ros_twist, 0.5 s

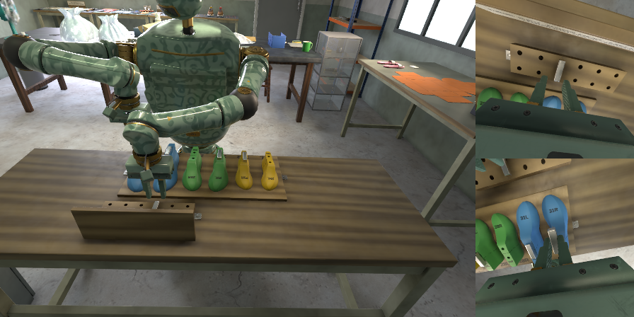R 415 -140 158, 0 0 -100, 0 -100 0, 13. L 575 -47 82, -1 1 -100, 0 -100 -1, 30. Base. Camera 1116 157 590, -82 3 -57, 1 100 5

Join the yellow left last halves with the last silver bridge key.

right_twist: {linear: {x: 0.000, y: 0.000, z: 0.000}, angular: {x: 0.00, y: 0.00, z: 0.00}}
right_gripper: {position: 0.000}
left_twist: {linear: {x: 0.012, y: -0.010, z: -0.031}, angular: {x: 0.00, y: 0.00, z: 0.00}}
left_gripper: {position: 0.030}
cmd_vel: {linear: {x: 0.000, y: 0.000}, angular: {z: 0.000}}
